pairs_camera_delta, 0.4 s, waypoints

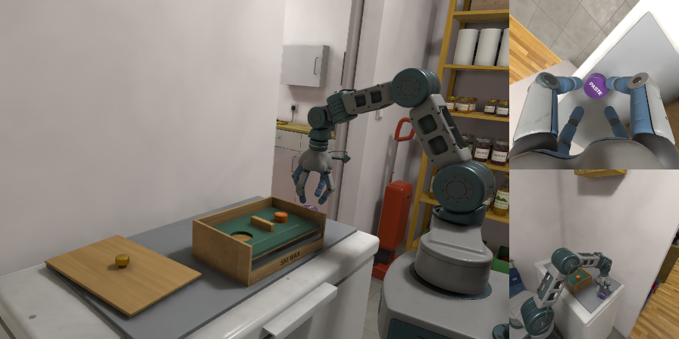R 185 85 1238, -9 94 33, -67 18 -72, 63, tips 0 -41 157, 41 0 158, 0 41 158, -41 0 157. Base. Camera 465, 6 -97 -25

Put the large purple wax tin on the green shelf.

position x=-2 y=+29 z=+6 rotation rx=+0.2 ry=+0.0 rz=+0.1 grip=-1 thumb thumb_x=+0 thumb_y=-1 thumb_z=+0 index index_x=+0 index_y=+0 index_z=+0 middle middle_x=+0 middle_y=+0 middle_z=+0 ring ring_x=+0 ring_y=+0 ring_z=+0 | base forward=+0 left=+0 turn_left=+0.0
